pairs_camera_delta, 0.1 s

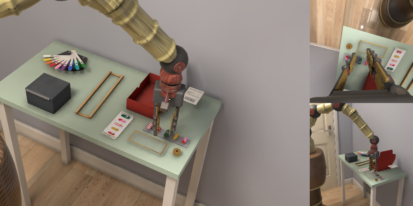R 31 83 1348, -8 74 66, -98 -16 6, 36. Camera 1043, 8 -75 -66

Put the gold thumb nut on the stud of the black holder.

position x=+37 y=+27 z=-1 rotation rx=-0.3 ry=+0.7 rz=+0.1
